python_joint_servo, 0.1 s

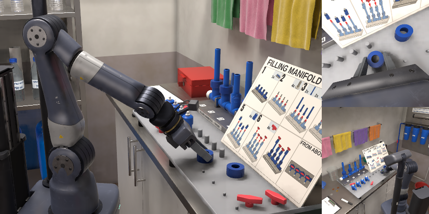R joints 6 -3 119 36 25 -49, 449 16 67, 68 18 -71, 26 -97 0, 45. Torso joints 385. Base. Camera 473 -1126 580, -12 94 -31, 99 13 -1
arm.servo_j([0.104, -0.051, 2.084, 0.635, 0.438, -0.851])
arm.gripper.move(0.045)
torso.move(0.385)
base.move(0.000, 0.000, 0.000)

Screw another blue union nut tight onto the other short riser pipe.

arm.servo_j([0.105, -0.060, 2.074, 0.613, 0.453, -0.828])
arm.gripper.move(0.036)
